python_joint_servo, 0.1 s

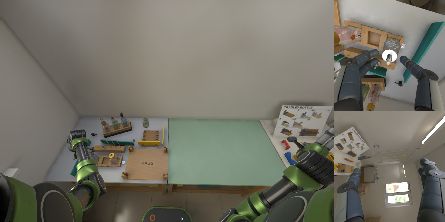R joints 53 -1 141 1 -88 0, 393 -623 581, 61 -79 4, -2 3 100, 126, tips 0 -75 146, 12 74 147, -12 74 147. L joints 38 19 69 -31 -73 -113, 469 576 160, 2 -10 -99, -17 98 -11, 46, tips 0 32 145, 12 -31 147, -12 -31 147. Torso joints 798. Base. Camera 112 3 1042, 66 2 -75, 3 -100 0
right.servo_j([0.920, -0.009, 2.456, 0.010, -1.536, -0.005])
right.gripper.move(0.126)
right.move_thumb(0.000, -0.075, 0.146)
right.move_index(0.012, 0.074, 0.147)
right.move_middle(-0.012, 0.074, 0.147)
left.servo_j([0.662, 0.339, 1.201, -0.540, -1.275, -1.973])
left.gripper.move(0.046)
left.move_thumb(0.000, 0.032, 0.145)
left.move_index(0.012, -0.031, 0.147)
left.move_middle(-0.012, -0.031, 0.147)
torso.move(0.798)
base.move(0.000, 0.000, 0.000)

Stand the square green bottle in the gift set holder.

left.servo_j([0.638, 0.330, 1.339, -0.522, -1.383, -2.050])
left.gripper.move(0.047)
left.move_thumb(0.000, 0.033, 0.145)
left.move_index(0.012, -0.030, 0.147)
